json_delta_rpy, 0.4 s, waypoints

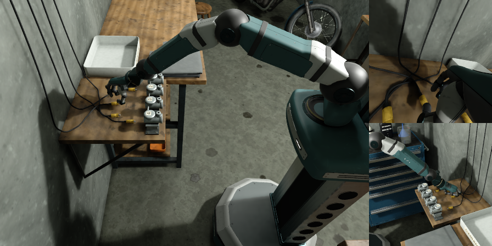R 785 -216 23, 25 19 -95, 77 -63 7, 18, tips 17 24 106, 17 70 107, 6 43 75. Base. Camera 492 563 771, -1 -67 -74, -100 -4 4

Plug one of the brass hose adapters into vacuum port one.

{"arm": {"position": {"x": 1.2, "y": 3.1, "z": -27.4}, "rotation": {"roll": 0.1, "pitch": -0.1, "yaw": 0.2}, "grip": 0.19, "thumb": {"thumb_x": 0.1, "thumb_y": -0.8, "thumb_z": -0.5}, "index": {"index_x": -0.2, "index_y": -0.6, "index_z": 0.3}, "middle": {"middle_x": 0.0, "middle_y": 0.1, "middle_z": 0.4}}}
